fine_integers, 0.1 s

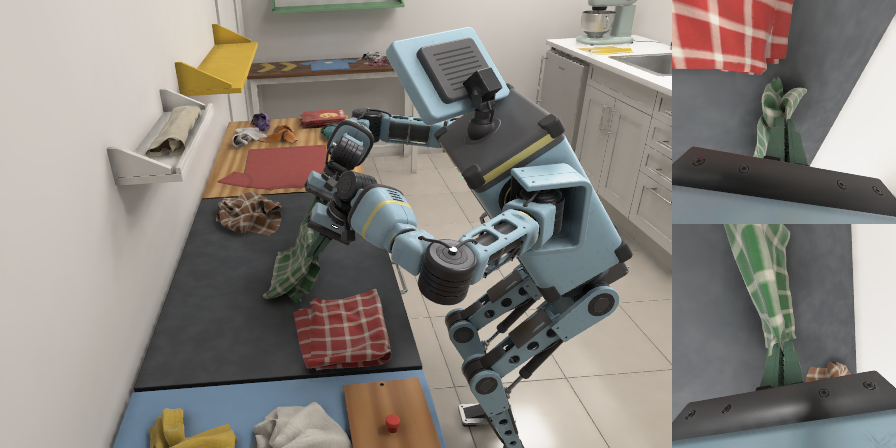R 596 -14 923, 53 10 -84, 85 1 53, 3. L 592 171 925, 53 -12 -84, 85 1 53, 2. Base. Camera 582 1317 1600, -4 -88 -46, -100 6 -4
59553,-1438,92291,18972,19761,6508,348,59172,17098,92473,18835,18382,4231,241,0,0,0

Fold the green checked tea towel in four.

57734,-1461,91180,18994,19735,6480,0,57286,17129,91322,18891,18397,4262,0,1,-1,-1
